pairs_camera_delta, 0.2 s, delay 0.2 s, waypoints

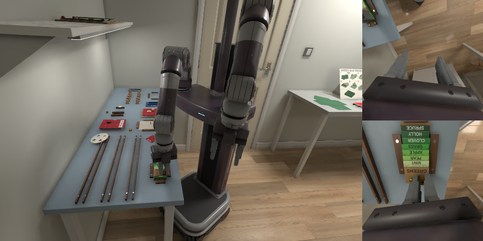R -72 208 749, -6 87 49, 95 -10 29, 13. L 137 115 571, -6 88 47, 94 21 -26, 62. Base. Camera 586, 6 -88 -48

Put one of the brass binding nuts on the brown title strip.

R: position x=+0 y=+0 z=+0 rotation rx=-3.2 ry=+48.8 rz=+27.2 grip=-5 | L: position x=+0 y=+1 z=+1 rotation rx=-0.1 ry=+0.0 rz=-0.1 | base forward=+0 left=+0 turn_left=+0.0
